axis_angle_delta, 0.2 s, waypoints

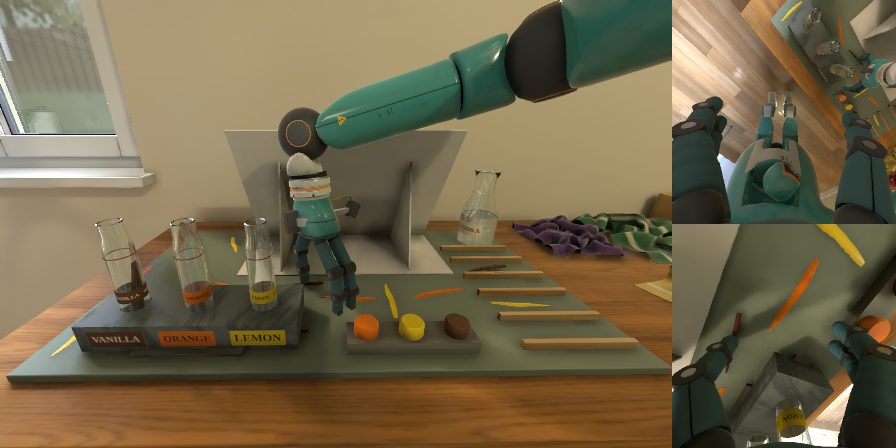R 446 -314 42, -15 2 -99, -97 19 15, 103, tips 0 -61 146, 12 60 147, -12 59 146. L 440 -21 428, 1 0 -100, 0 -100 0, 126, tips 0 75 145, 12 -74 147, -12 -74 147. Base. Head -46 21. Camera 173 -66 292, 65 -67 -36, -72 -70 0

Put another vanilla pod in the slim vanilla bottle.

right position: -0.8 -1.1 -0.2; rotation: 0.20 0.96 -0.22 0.4; gripper: 10.3; thumb: 0.0 0.0 0.0; index: 0.0 0.0 -0.1; middle: 0.0 0.0 0.0
left position: 0.0 0.0 0.0
base: 0.0 0.0 0.0
head: 0.1 -0.1
